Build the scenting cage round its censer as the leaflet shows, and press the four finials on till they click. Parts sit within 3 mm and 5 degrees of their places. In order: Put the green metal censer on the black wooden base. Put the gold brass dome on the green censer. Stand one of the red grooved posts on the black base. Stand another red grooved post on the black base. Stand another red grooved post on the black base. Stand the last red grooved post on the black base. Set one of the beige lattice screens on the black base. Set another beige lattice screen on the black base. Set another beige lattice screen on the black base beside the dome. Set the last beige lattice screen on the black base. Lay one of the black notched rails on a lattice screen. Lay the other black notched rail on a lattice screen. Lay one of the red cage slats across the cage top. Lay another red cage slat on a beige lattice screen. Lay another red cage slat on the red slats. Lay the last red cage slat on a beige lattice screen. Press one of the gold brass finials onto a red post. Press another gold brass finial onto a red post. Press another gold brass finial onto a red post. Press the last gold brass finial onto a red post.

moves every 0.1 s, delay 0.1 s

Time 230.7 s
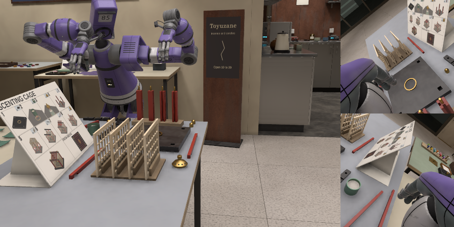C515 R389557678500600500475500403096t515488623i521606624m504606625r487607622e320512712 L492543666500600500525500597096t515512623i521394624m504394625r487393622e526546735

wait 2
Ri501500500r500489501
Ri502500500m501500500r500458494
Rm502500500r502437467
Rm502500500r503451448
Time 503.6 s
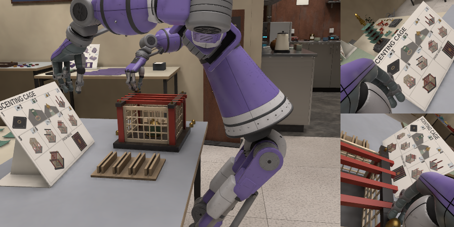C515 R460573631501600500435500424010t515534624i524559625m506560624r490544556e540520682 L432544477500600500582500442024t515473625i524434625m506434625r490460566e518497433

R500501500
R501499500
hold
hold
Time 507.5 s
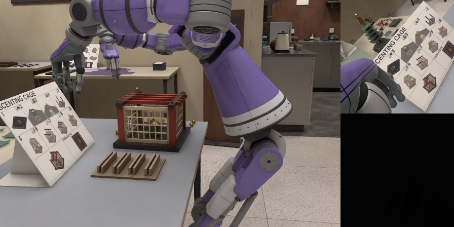C515 R437556621501600500534499406032t514523624i524571625m506570626r490540566e491527665 L431544477500600499582500442024t515473625i524434625m506434625r490460566e518497433

hold
hold
Re502492503
Re503483505
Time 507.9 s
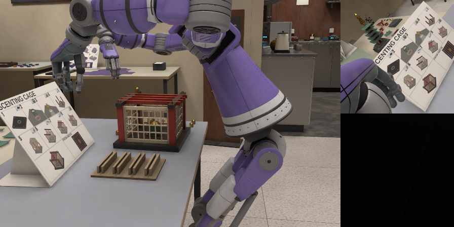C515 R438557621501600500534499406032t514523624i524571625m506570626r490540566e491526665 L431544477500600500582500442024t515473625i524434625m506434625r490460566e518497433

Re504478506
R499500500e503477504
Re503477503
Re502477502
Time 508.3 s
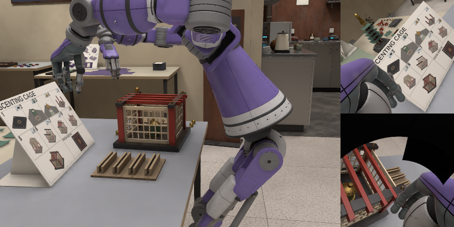C515 R437557621501600500534500406032t514523624i524571625m506570626r490540566e493517667 L431544477500600499582500442024t515473625i524434625m506434625r490460566e518497433

Re502478501
Re502477500
Re502476499
Re501479498
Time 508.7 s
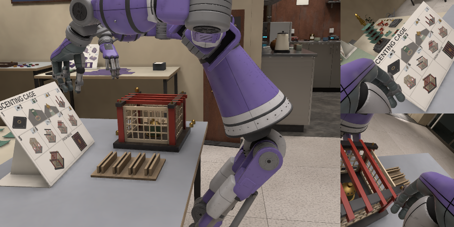C515 R437557621501600500534500406032t514523624i524571625m506570626r490540566e493507667 L431545477500600500582500442024t515473625i524434625m506434625r490460566e518497433

Re501478497
Re501477496 Le500499500
hold
hold
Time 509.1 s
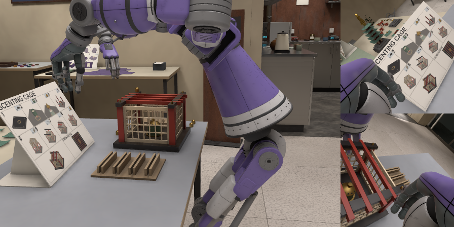C515 R437557621501600500534500406032t514523624i524571625m506570626r490540566e493500665 L431544477500600500582500442024t515473625i524434625m506434625r490460566e518497433

hold
R500510501e500502500
R500521500e499505500
R500535500e497513500
